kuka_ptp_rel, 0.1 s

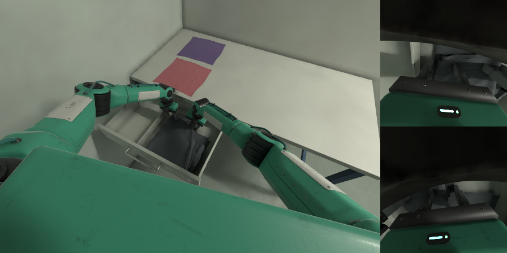R joints 51 -11 -76 33 57 -59 58, 637 129 675, 5 20 -98, -25 -94 -21, 53. L joints 62 28 -99 50 93 -56 7, 669 274 675, -4 -13 -99, -25 -96 13, 54. Torso joints 703. Base. Head 14 57. Camera 124 19 1480, 52 13 -84, 24 -97 0

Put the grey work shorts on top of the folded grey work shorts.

R: PTP_REL {A1 0.04, A2 -0.26, A3 0.31, A4 -0.70, A5 0.39, A6 0.18, A7 -0.69}
R: GRIP(46.8)
L: PTP_REL {A1 -0.05, A2 -0.12, A3 0.06, A4 0.01, A5 0.00, A6 -0.04, A7 0.07}
L: GRIP(46.8)
